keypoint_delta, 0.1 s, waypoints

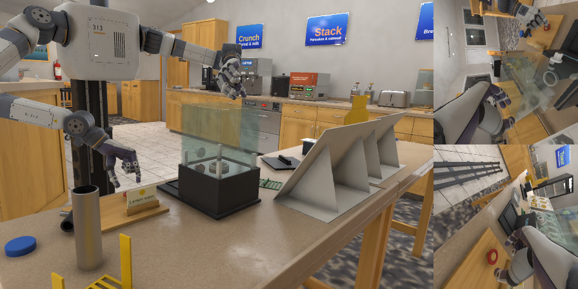R -265 328 851, 33 88 -34, 72 0 69, 35, tips 15 13 124, 15 81 125, 6 44 74, -10 40 66, -21 39 60. L 72 53 938, 53 65 -55, 72 0 70, 25, tips 15 -27 124, 24 -67 125, 6 -67 126, -10 -40 66, -21 -39 59. Camera 1174, 1 23 97, 100 -4 0

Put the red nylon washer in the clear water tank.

R505526496504500502497500496t500500500i500500500m500500500r500500500l500500499 L500500499504500505497501499t500500500i500500500m500500500r500500500l500500500
